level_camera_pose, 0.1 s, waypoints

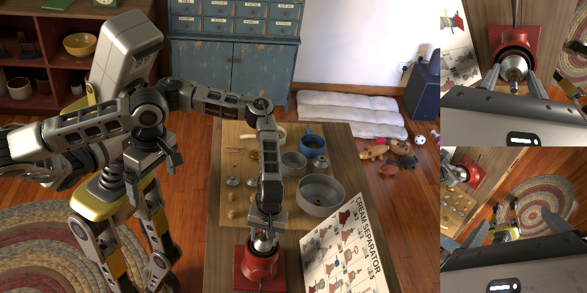R -119 706 675, 0 100 0, -58 0 -82, 110. L 178 1094 827, 0 100 0, -97 0 25, 56. Base. Camera 2036, 3 66 75, 100 -4 0
R470676419500600500442500418110 L544773457500600500403500525056 B500500500

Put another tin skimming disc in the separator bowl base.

L544774457500600500403500525054
